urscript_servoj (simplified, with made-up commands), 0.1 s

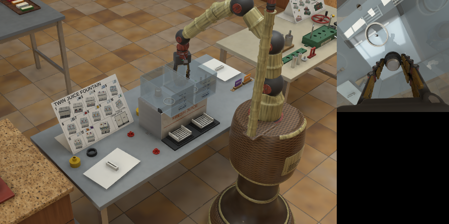R joints -14 7 32 96 0 44 42, 544 133 227, 1 0 -100, 47 88 0, 54. Torso joints 192. Base. Camera -990 1608 1616, 59 -53 -61, -66 -75 1
servoj([-0.2510, 0.1277, 0.5625, 1.6693, 0.0010, 0.7719, 0.7385])
rq_move(151)
set_torso([0.192])
set_base([0.000, 0.000, 0.0000])

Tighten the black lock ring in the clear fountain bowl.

servoj([-0.2514, 0.1284, 0.5620, 1.6686, -0.0005, 0.7739, 0.7400])
rq_move(124)
set_base([0.000, 0.000, -0.0001])
